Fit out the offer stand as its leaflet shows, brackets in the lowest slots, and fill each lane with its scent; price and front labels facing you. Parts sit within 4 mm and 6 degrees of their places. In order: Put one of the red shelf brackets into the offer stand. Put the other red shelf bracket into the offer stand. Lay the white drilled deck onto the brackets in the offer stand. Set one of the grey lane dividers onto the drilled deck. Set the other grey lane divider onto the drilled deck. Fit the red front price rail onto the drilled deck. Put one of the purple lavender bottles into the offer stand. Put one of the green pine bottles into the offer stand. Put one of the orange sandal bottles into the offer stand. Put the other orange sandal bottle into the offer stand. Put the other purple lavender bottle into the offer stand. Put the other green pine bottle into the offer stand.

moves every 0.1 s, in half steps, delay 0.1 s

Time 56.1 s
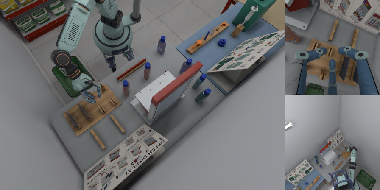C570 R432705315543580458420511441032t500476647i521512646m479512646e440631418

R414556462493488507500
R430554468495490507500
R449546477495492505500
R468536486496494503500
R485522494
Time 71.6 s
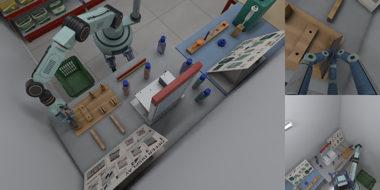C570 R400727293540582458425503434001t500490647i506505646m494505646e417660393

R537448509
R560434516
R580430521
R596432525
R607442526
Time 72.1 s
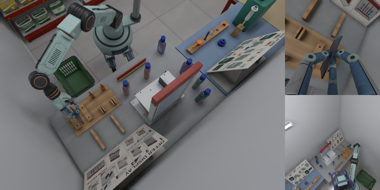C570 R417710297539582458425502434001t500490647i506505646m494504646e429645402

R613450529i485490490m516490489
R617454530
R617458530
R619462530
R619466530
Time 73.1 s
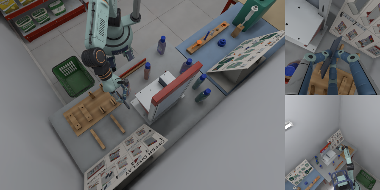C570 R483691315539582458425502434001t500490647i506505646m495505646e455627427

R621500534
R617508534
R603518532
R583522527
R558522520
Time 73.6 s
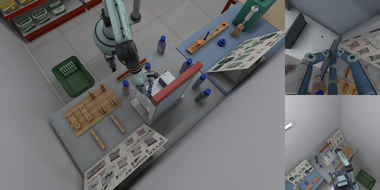C570 R512694323538582458425501434001t500490647i506505646m495505646e460626431

R535520513
R515512506
hold
hold
R500500500i485490489m515489489
hold
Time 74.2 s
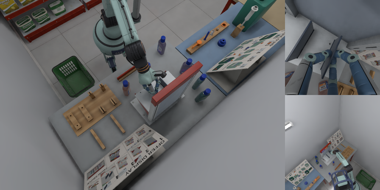C570 R517697325539582458425502434001t500490647i506505646m495505646e461626431

R504502503502500498500
R505502505504502497500
R505504507504502497500
R503506506504502499500
R501508504
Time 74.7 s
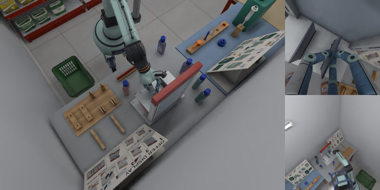C570 R518698327540583460424505435001t500490647i506505646m495505646e461626430

R502508500
R502510500
R500510500
R500510500
R500510500
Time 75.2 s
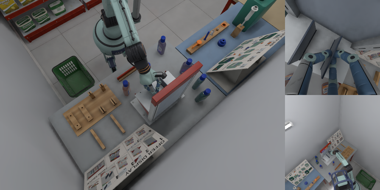C570 R518700327540583460424505435001t500490647i506505646m495505646e461627430

R500510500
R500508500
R500508500
R500500500
hold
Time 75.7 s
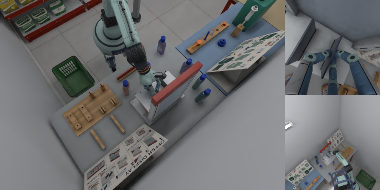C570 R518701327540583460424505435000t500490647i506505646m495505646e461627430

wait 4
Rt500513494i486491491m513489491
Rt500506497i494496496m506495496
Rt500499500i501500500m499500500
Rt500497500i502501500m498501500
Rt500496500i504502500m496502500
Rt500495499i505503500m493503500
Rt500495499i505502500m492503500
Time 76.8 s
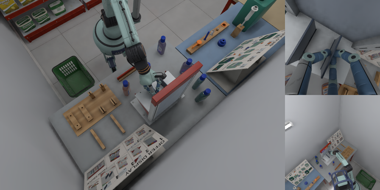C570 R518701327540583461424505435007t500486647i509506646m492506646e461627430

Rt500498499m495502500
hold
Rt500501500
Ri501500500m500499500
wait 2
R500492502t500498500i503502500m497501500
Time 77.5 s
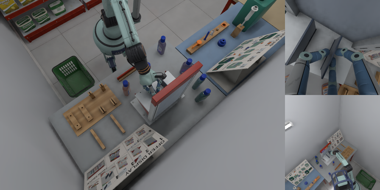C570 R518701327540583460424505435016t500483646i514508646m486508646e461627430

R497482504
R493468505498496502500
R491458509497492506500t500495500i504502500m496503500
R487452518494484511500
R482450526492476517500
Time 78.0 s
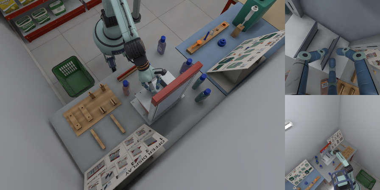C570 R516692329539584461429500430026t500479646i518510646m482510646e460625434

R477458533489466523500
R473468539488458529500
R470480544488456531500
R469488548488456531500
R467498550488454531500
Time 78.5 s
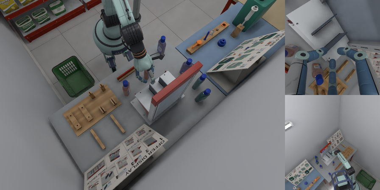C570 R508685340531588464462476411029t500477646i519511646m481511646e456621444

R467506550490452531500
R469512550492454529500
R471518549492454529500
R471522549494452529500
R472526547494452529500
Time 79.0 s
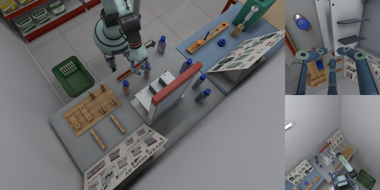C570 R499688354522592467513464408029t500477646i519511646m481511646e452619454

R474532545496452530500
R474534545496452530500
R474536541498452528500
R476536541499452526500
R479540540501450526500
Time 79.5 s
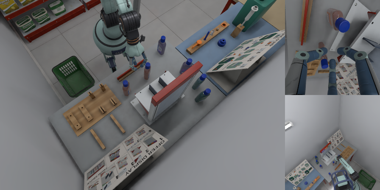C570 R492698366511595470561470427029t500477646i519511646m481511646e448618461

R479542540501450526500
R479544538503450527500
R479544536503450527500
R481546534503450525500
R482548532505450525500
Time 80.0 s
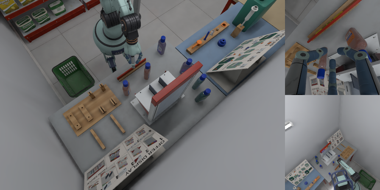C570 R486710376501597474593490465029t500477646i519511646m481511646e446618464

R484552528507450525500
R489554525507452525500
R491550521505456521500
R492540515506462517500
R495530509504474513500
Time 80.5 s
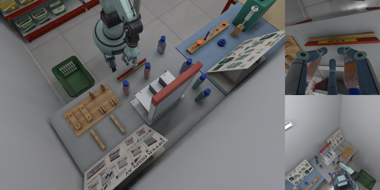C570 R482723383491597477599511508029t500477646i519511646m481511646e447618460

R497520504503484508500
R500510502501492504500
hold
hold
hold
R500506498
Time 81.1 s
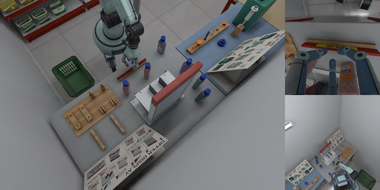C570 R482726383489597478598515515029t500477646i519511646m481511646e448618458

R500512498
R500518498
R500522498500498498500t500501500
R500526498t500503499i496498498m504497498
R500526498t500503500i498499500m502499500
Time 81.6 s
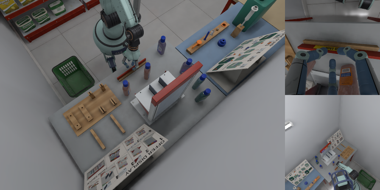C570 R482731383490597478598514516027t500478646i519511646m481511646e450619455

R502520498t500503499i496498498m504497498
R500512500t500506498i492495497m508495497
R500506500t500501500i499499500m501499500
R500502500t500504499i496498499m505498499
Rt500497502i504503503m496503503
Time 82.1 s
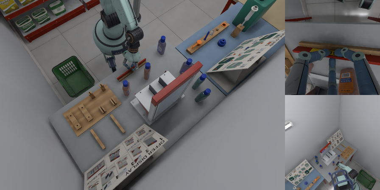C570 R482734383490597478598514516016t500483645i514507645m486508645e451619453

Rt500502501i500501502m501500502
Ri499500502
Rt500504501i497498501m503498501
Rt500504500i496498500m504497500
Rt500504501i495497500m505497500
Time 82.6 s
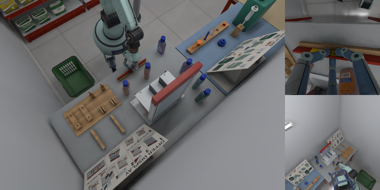C570 R482734383490597478598514516014t500486647i513507647m487507647e451619453

Rt500501500i494497499m501500499
Ri494497499
Ri493497499
Ri493497499
Rt500501500i495498499m502499499
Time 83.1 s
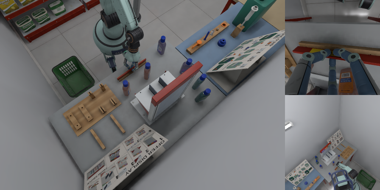C570 R482734383490597478598514516010t500486647i509504648m486508647e451619453

Rt500505498i493498496m507496497
Rt500509496i488495492m512493494
Rt500511494i485493489m516491491
Rt500507496i488496493m513493493
Rt500505497i491499495m511494494
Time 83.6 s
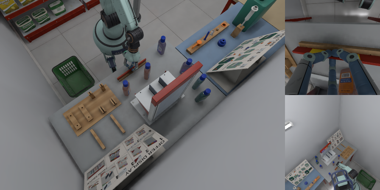C570 R482735383490597478598514516005t500490645i507500645m488507647e451619453

Rt500504498i491498495
Rm510494494
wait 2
R500492500
R500482500
R504464499
R507444495498500500500
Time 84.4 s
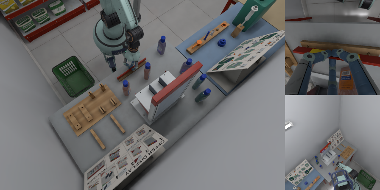C570 R483730383490597478598514516005t500490645i507500645m488507646e449618455

R510422489
R514408484498500498500
R519400476498500498500t500506497i489497494m511493494
R527400467496502497500t500507497i487496493m513492493
R534410454496502497500t500508496i486496492m513491492
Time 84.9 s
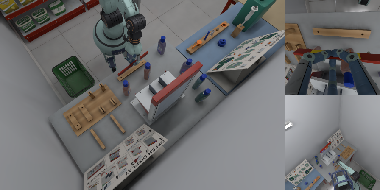C570 R487705377492597475598512515004t500490645i507500645m488507646e445618461

R542424443496500497500
R551448432496500497500
R560470425496500497500
R567498422496500497500
R566518426494500497500
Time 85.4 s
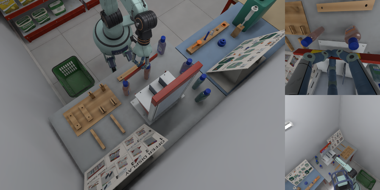C570 R502694359494596473598510515004t500490645i507500645m488507646e456621446

R559530435494500497500
R547534450497500496500
R533532466m513492493
R521524481496500497500
R509512491
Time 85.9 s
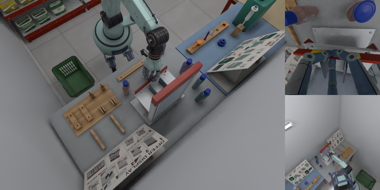C570 R514701347496596471599509514004t500490645i507500645m488507646e465626434

R502504498
hold
hold
R500500500
R502500498502502502500
R503502496506504503500m512491493
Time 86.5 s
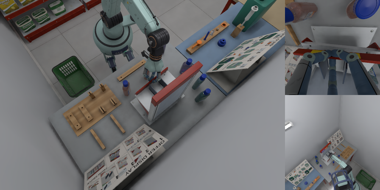C570 R514702347496595470599509514004t500490645i507500645m488507646e465626433

R504504497508504503500
R504504497506504503500
R504502497506506503500
R504502497506506503500
R502506498
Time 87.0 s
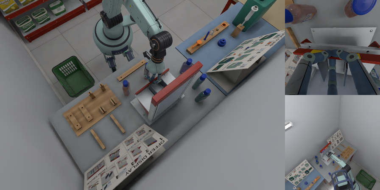C570 R515703346492597476599511510004t500490645i507500645m488507646e468629429

R502508500502500502500m512492493
R500510500
R500510500
R500510500i486496491
R500510500
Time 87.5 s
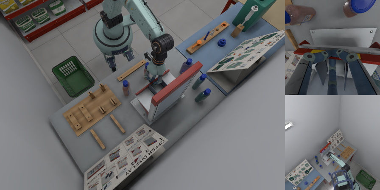C570 R515705346490597477599512510004t500490645i507500645m488507646e469629428

R500512500
R500510500
hold
R500500500m512492494
Ri488497493
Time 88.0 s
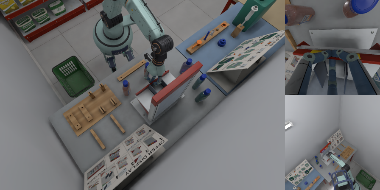C570 R515707346491597477599512510004t500490645i506500645m488507646e469629428

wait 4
Rt500505497i492498496m507495496
Rt500501500i499500500m501499500
Rt500498500i502501500m499501500
Rt500496500i503502500m497502500
Rt500494500i508505500m495503500
Rt500494501i508508501m495503500
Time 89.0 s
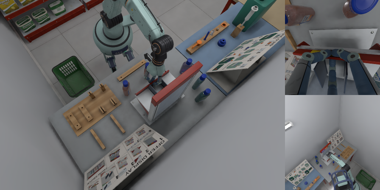C570 R515707346491597477599512510011t500486645i510502645m485508647e469629428

Rt500495501m498502500
Rm501500500
hold
Rm501499500
Ri500501500
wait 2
R500490500t500497500i503502500m498502500
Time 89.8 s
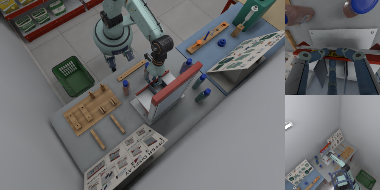C570 R515707346491597477599512510021t500481646i516509646m483509647e469629428

R500480500
R503464506498502500500
R508448517496502497500t500494500i505503500m495503500
R522432531494502497500t500487500i511506500m489506500
R536428545490502497500
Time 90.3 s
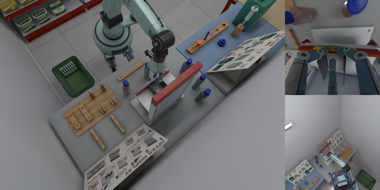C570 R517697348491597475599511508031t500476647i520512646m480512647e467627432

R559432556488504496500
R576442565489506494500
R590456567487506494500
R598472566487504494500
R602490566487504494500
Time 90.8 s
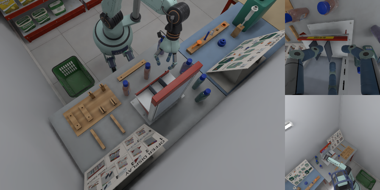C570 R536681365494593464600507503052t500466647i529517646m471517647e470626438

R602504566487504494500
R600524568487504492500
R592542565489504492500
R578550553491502495500
R561552540491502495500
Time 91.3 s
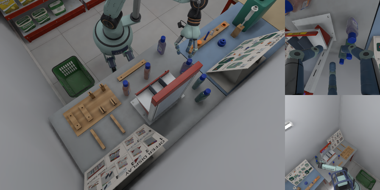C570 R562686382497589454600502498052t500466646i529517646m471517647e483630440

R541544528493502495500
R522530515
R509516507
hold
R500500500
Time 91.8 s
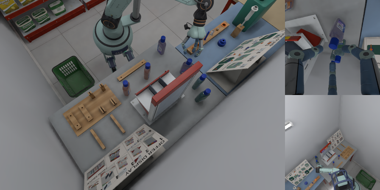C570 R570695388499587450600500497052t500466646i529517646m471517647e487632441

hold
hold
R500506498500498500500
R499512494500494500500
R499520492500492500500
R500526488500490500500
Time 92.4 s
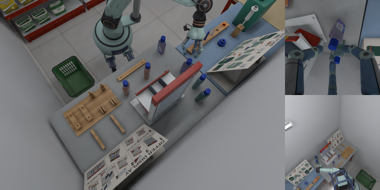C570 R570697387501587450600500501052t500466646i529517646m471517647e486631440

R502536486500488500500
R502538484500488500500t500505500i496498500m503498500
R500534484500492500500t500503499i496498499m504497498
R500526486500496500500t500504500i497498500m503498500
R499520490t500504499i495497499m506497498
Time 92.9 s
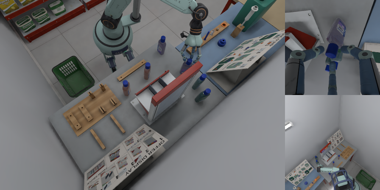C570 R571706383504587450600500509045t500469646i526515646m474515646e487632438

R501512494t500501501i499500501m500500501
Rt500504499i495497499m505497499
Rt500499501i501501501m498501501
R500500500t500505500i496498500m503498500
Ri499499501m501499501
Rt500504499i495497499m505497499
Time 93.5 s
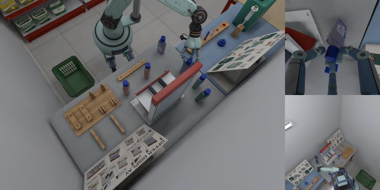C570 R571708382505587450600500509037t500473646i523513646m477513646e487633438

Rt500504500i497498500m503498500
Rt500499500i496498500m504498500
Ri501500501
Ri501500500m503498501
Rm504498500
Rt500504499i494497498m504498498
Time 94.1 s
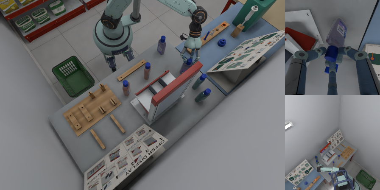C570 R571708382505587450600500509031t500474646i521512647m482510647e487633438

Rt500507498i489494496m507496496
Ri491495496
Rt500507498i491494496m508496496
Rt500508497i490494495m509495495
Ri489493495m510494495
Rt500508497
R500498500
R498490498500496500500
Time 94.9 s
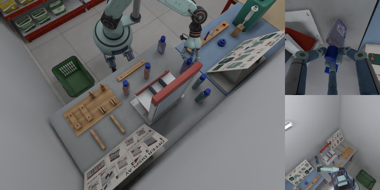C570 R571708382504587451600500509027t500476646i519511646m483510646e487633438

R497476496500494500500
R491452491500488500500
R484430484500478500500t500509496i488493494
R471412472502470500500t500511496i486492494m510493495
R461398462502462500500t500512495i485491493m512492494
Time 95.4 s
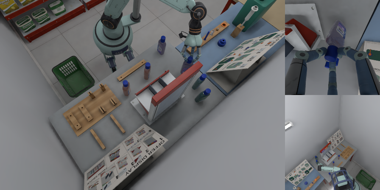C570 R568696379511587452598500522027t500476646i519511646m484510645e479628439

R453394455502458500500i484491492m513492493
R446396450502456502500t500512495
R443402446502456502500
R439408441502456502500
R436424435502456502500
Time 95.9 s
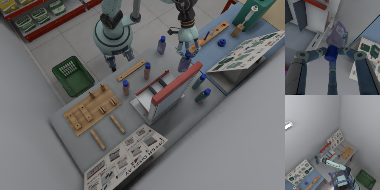C570 R555669366528588462581500558026t500477646i519511646m484510645e467624439

R437442427500456502500m511492494
R445468428500460502500
R454488437500466502500
R468502451500476502500
R482510467500486502500
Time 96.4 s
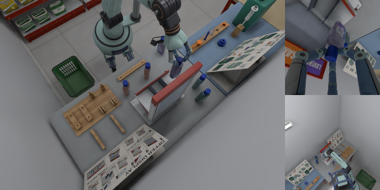C570 R541658348538589474556500583026t500476646i519511646m484509645e467628430

R492508485500492500500
hold
R500498502498500500500
hold
hold
